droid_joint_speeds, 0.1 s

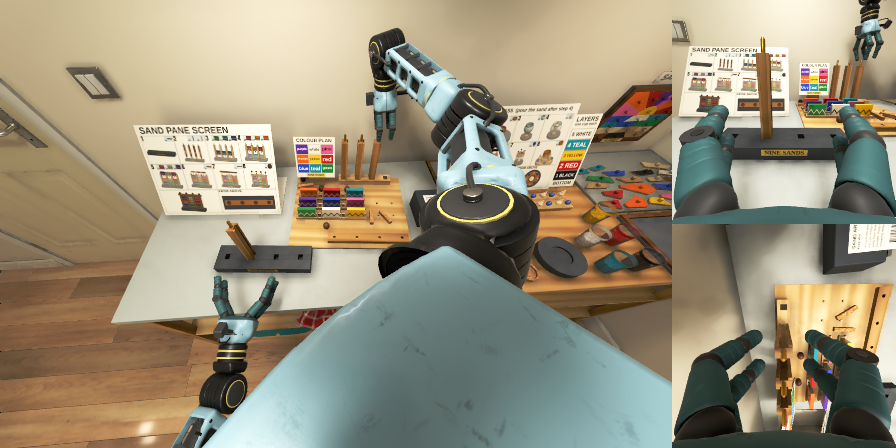R joints 63 73 -51 54 -112 100 26, 419 -650 235, -11 -9 -99, -65 76 0, 43, tips 19 -30 131, 19 30 131, -19 30 131, -19 -30 131. L joints 8 31 -66 96 49 27 63, 399 -54 109, 65 -75 9, -76 -65 0, 112, tips 19 66 131, 19 -66 131, -19 -66 131, -19 66 131. Torso joints 771. Base. Head -49 55. Camera 100 -56 660, 38 -42 -82, -75 -66 0

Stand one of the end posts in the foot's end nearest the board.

[-0.23, 0.11, 0.02, 0.14, 0.18, -0.24, 0.08, 0.61, 0.000, 0.000, 0.000, 0.000, 0.000, 0.000, 0.000, 0.000, 0.000, 0.000, 0.000, 0.000, 0.00, 0.00, 0.00, 0.00, 0.00, 0.00, 0.00, 0.00, 0.000, 0.000, 0.000, 0.000, 0.000, 0.000, 0.000, 0.000, 0.000, 0.000, 0.000, 0.000, 0.000, 0.000, 0.000, 0.00, 0.00, 0.00]
